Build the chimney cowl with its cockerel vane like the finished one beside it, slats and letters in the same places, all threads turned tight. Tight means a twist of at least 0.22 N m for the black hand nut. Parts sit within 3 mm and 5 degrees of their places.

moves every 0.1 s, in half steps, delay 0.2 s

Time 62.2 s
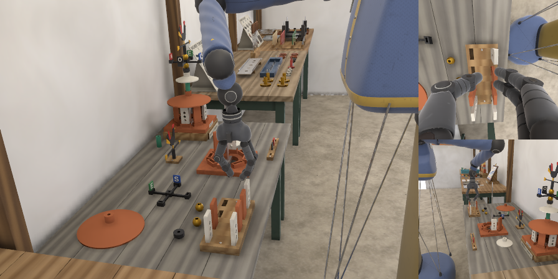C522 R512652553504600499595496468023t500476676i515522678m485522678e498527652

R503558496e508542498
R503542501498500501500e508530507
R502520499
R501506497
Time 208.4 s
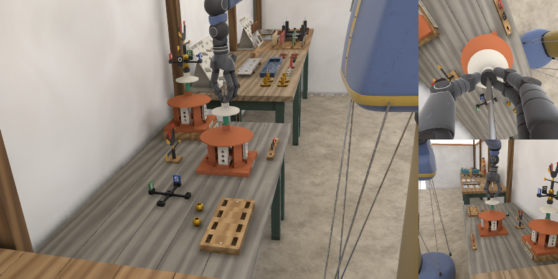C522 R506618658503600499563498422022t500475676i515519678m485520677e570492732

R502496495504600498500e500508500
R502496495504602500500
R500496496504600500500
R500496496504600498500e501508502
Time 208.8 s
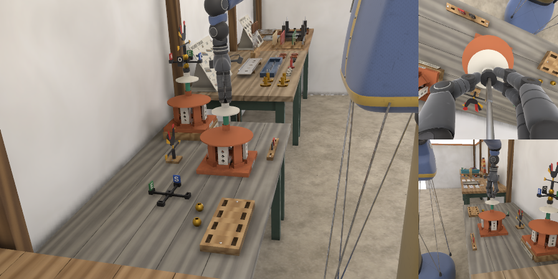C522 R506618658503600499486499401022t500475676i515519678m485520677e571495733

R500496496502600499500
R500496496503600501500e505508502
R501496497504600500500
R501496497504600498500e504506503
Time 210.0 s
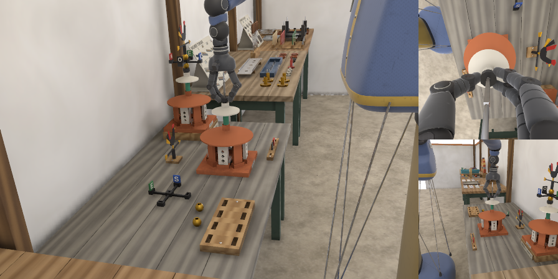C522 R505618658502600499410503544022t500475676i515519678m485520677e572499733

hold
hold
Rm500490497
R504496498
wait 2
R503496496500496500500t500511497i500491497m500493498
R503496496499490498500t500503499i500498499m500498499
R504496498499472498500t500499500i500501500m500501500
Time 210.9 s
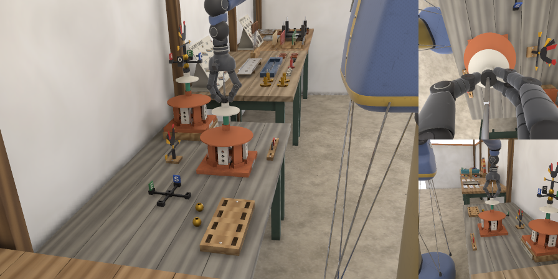C522 R506618658502600499410503543023t500475676i515519678m485520677e572499733

R503496496499452498500t500498500i500502500m500502500e501496502
R503496496498428501500t500496500i500503500m500503500
R503498496496412502500t500495500i500505500m500504500e505494502
R501496497496404500500i500507500m500505500
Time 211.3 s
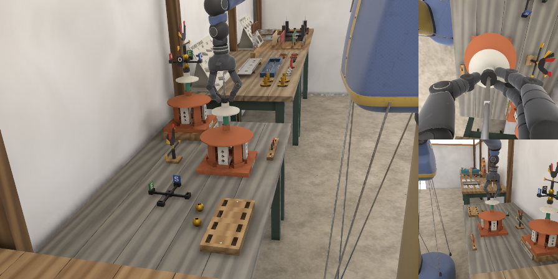C522 R506618658503600499402503519028t500473677i515523678m485523677e572498733

R501496497497404499500t500499500i500505500
R501498497498404501500t500501500m500503501e500494500
R502498499496404502500
R502496499496404502500
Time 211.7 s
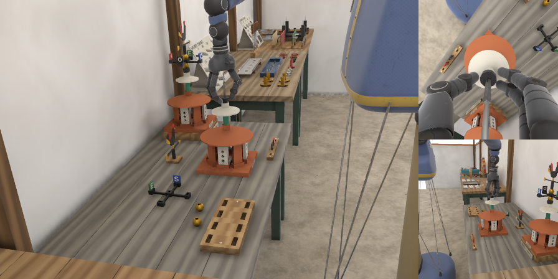C522 R506618657503600499412502452037t500469677i515529678m485528677e571497733

R503496496498404501500e500494500
R503496496498404501500
R501496497497404499500
R502498499497404499500e499494498
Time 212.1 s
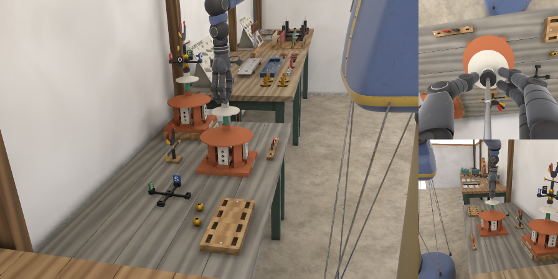C522 R506618657503600499465500406037t500470677i515529678m485530678e571495733

R501498497496404502500
R501496497496404502500
R504496498498404501500e499494498
R503498496498402501500
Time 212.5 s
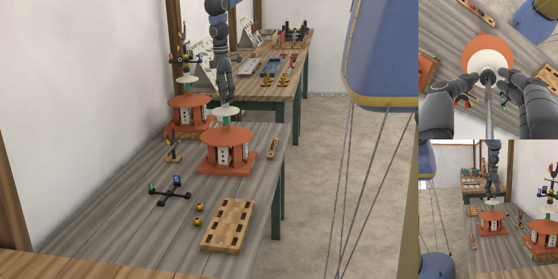C522 R506618658503600499533498406037t500470677i515529678m485529678e571494732

R501498497496402500500e503492501
R501496497496404500500
R501496497496404502500
R503498496498404501500e500494500
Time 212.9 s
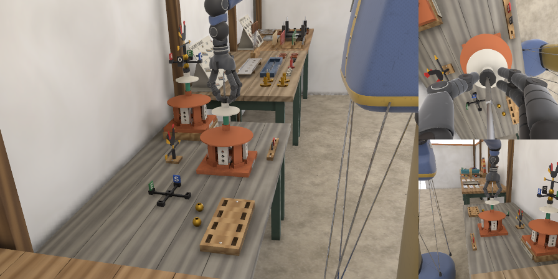C522 R506618658503600498586497450037t500469677i515529678m485529678e570492732

R504498498498404501500
R501496497498404501500e499490498
R501496497496404502500
R501496497496404500500
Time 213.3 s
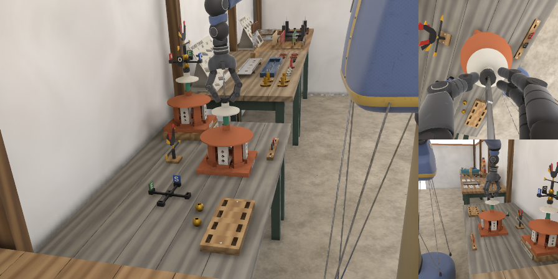C522 R506618658503600499598497518037t500469677i515529678m485529678e570491732

R504498498497402499500e500494500
R502498499498402501500
R501496497496404502500e502490499
R503496496496404502500
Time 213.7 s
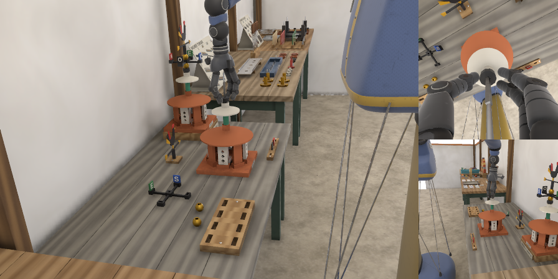C522 R506618658503600499563499577037t500470677i515529678m485529678e569489731

R501496497496402502500
R501498497497402499500e496494497
R502498499497402499500
R501496497496400502500e501488497
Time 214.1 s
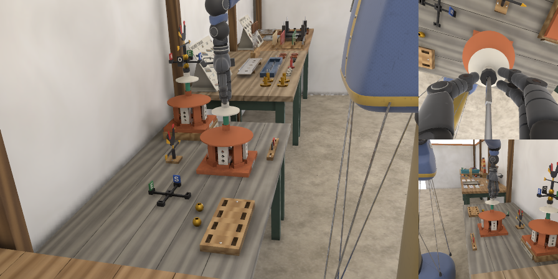C522 R506618658503600499498501600037t500470677i515529678m485529678e569487731

R503496496496406502500
R503496496498440501500
R504498498500476500500
hold
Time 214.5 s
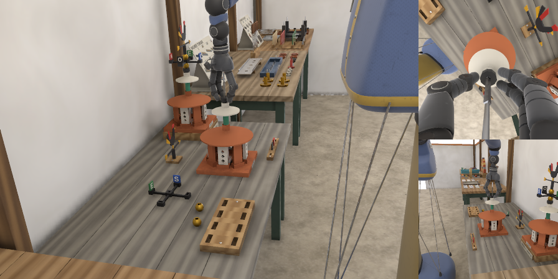C522 R506618657503600499433503574037t500470677i515529678m485529678e568484730

hold
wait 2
R501496497500502500500t500505500i500494500m500495500
R501496497500506500500
R501498497500510500500t500505500i500494500m500494500
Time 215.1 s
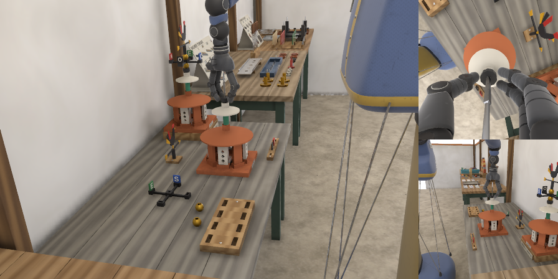C522 R506618658503600499432503573037t500470677i515529678m485529678e568484730

R503498496500514500500t500499500i500494500m500494500
R501498497502530499500t500499500i500494500m500494500
R501498497502550499500t500505499i500497499m500497499
R503498496502574499500t500515495i500491496m500491496e504508503
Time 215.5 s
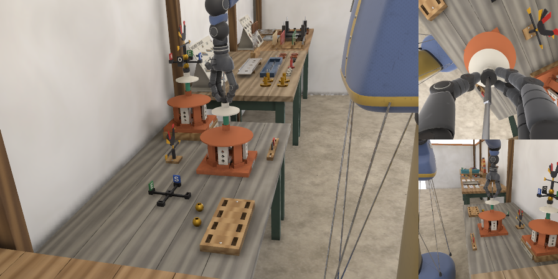C522 R506618658503600499437503577028t500473677i515523679m485524678e568484730

R505496497504590500500t500522492i500485494m500485494
R504496498504598500500t500523491i500482493m500483494
R504496498504600500500t500523491m500483494e508514507
R504496498504598500500i500482493
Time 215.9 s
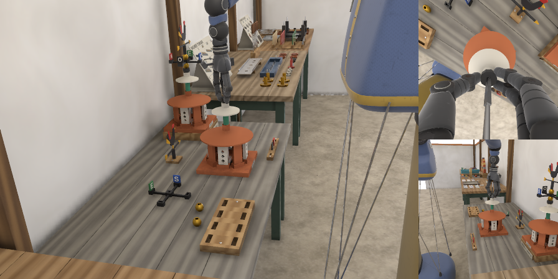C522 R506618657503600499481502598023t500475676i515520678m485521678e568486730

R504496498504598500500e504510503
R504496498504600498500
R505496497504600498500e508510507
R505496497504600500500
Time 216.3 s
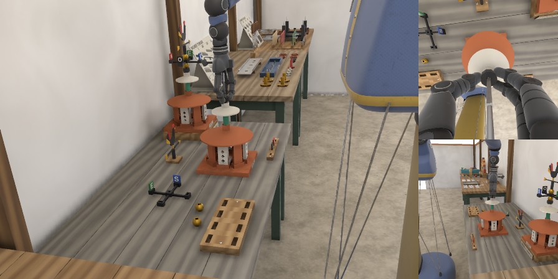C522 R505618657503600499551500586022t500476676i515520678m485520678e569488731

R505496497504600500500e504510503
R505496497504600498500
R505496497504598498500
R505496497504598498500e504510503
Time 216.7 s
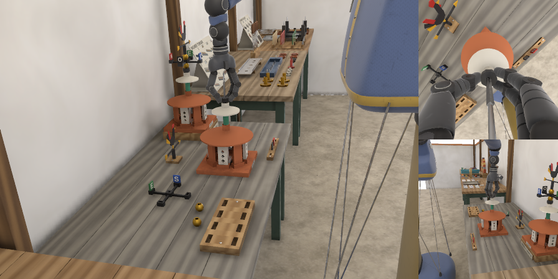C522 R505618658502600499595498530022t500476676i515520678m485520678e570490732

R504496495504600498500
R504496495504600498500
R504496495504600498500e500508500
R504496495504600498500
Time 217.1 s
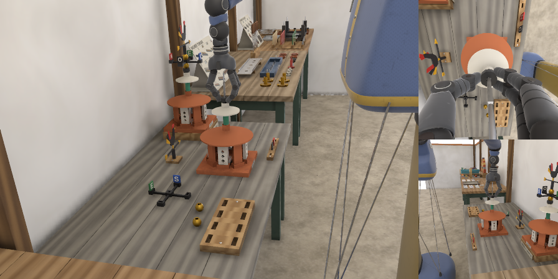C522 R505618658502600499591498460022t500476676i515520678m485520678e570492732

R504496495504600498500
R504496495504600498500e506510506
R504496495502600499500
R503496494502598499500e503508501
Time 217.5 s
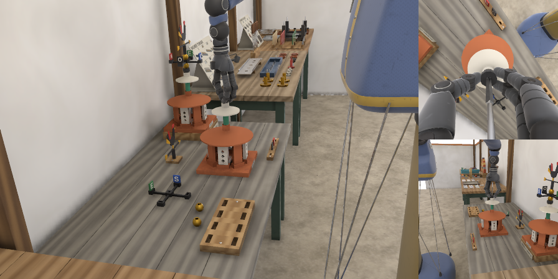C522 R506618658502600499541499409022t500475676i515520678m485520678e571494732

R504496495504600498500
R503496494504598498500
R502496495502600499500e506510503
R503496496502600499500
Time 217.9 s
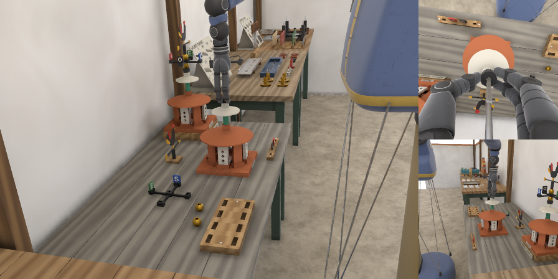C522 R506618658502600499471500404022t500475676i515520678m485520677e571495733

R503496496504600498500
R503496496504598498500e504508503
R503496496502582499500
R503496496502544499500
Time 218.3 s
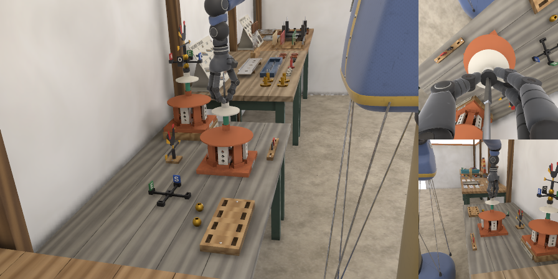C522 R506618658503600499415502448022t500475676i515520678m485520677e571497733

hold
hold
R503496496502526499500
R503496496502552499500
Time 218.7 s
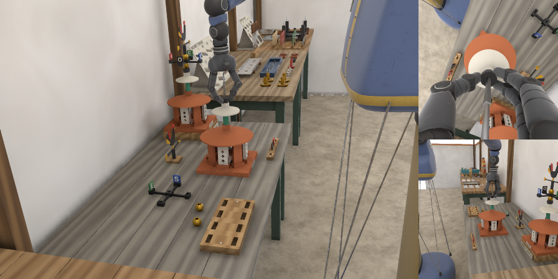C522 R506618658503600499402503483022t500475676i515520678m485520677e571498733

R503496496502564499500e503502501
R503496496502560499500
R503496496502538499500
hold
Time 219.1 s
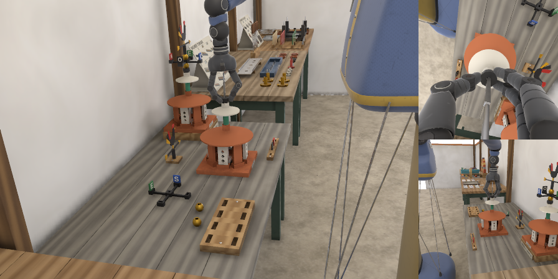C522 R506618658503600499401503512022t500475676i515520678m485520677e572498733

hold
hold
R504498498500504500500t500512496i500491497m500491497
Rt500499500i500499500m500499500
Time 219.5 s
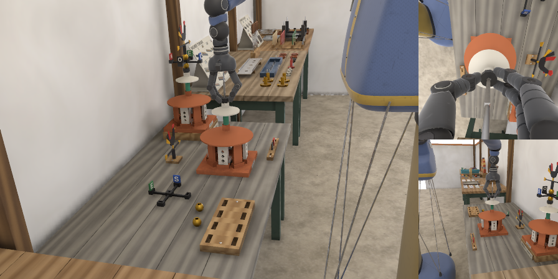C522 R506618657503600499404503527022t500476676i515519678m485521678e571498733

R502496499t500498500i500501500m500501500
R502494499t500497500i500503500m500502500
R504482498t500497500i500504500m500503500
R504464498t500493500i500510500m500508500
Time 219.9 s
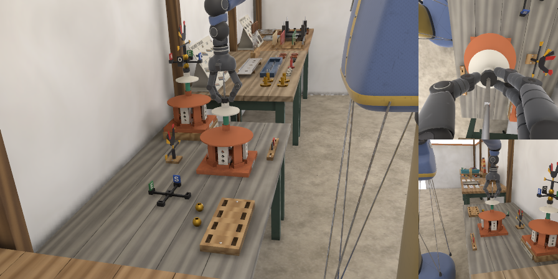C522 R506618657502600499404503529027t500473677i515521678m485523678e572498733

R501438497t500493500i500512499m500510500
R500418496e515466503
R500408496i500504500m500504500e513458500
R500406496e513460500
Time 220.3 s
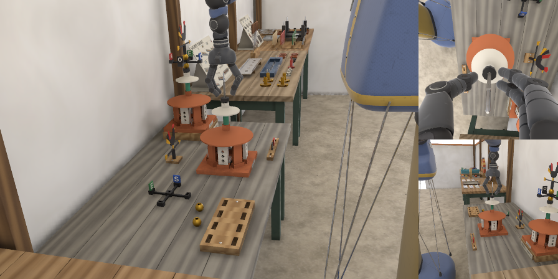C522 R506609658502600499404503529043t500466677i515532678m485531678e573496734

R500406496i500499500e513464500
R499414494499498498500i500499500e510464497
R496446480499488498500e492462489
R489482458502480499500e465456478
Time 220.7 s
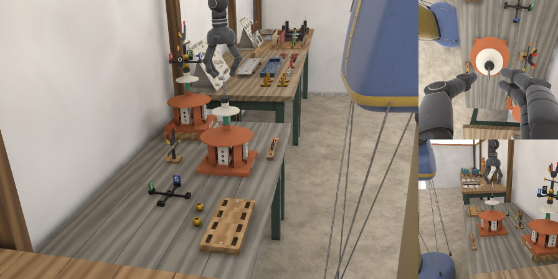C522 R506590657502600499404502529046t500465677i515534678m485533678e576487734

R482518432503472501500e438460465
R479542414501470502500e420482456
R478560407500470500500
R478566407500472500500
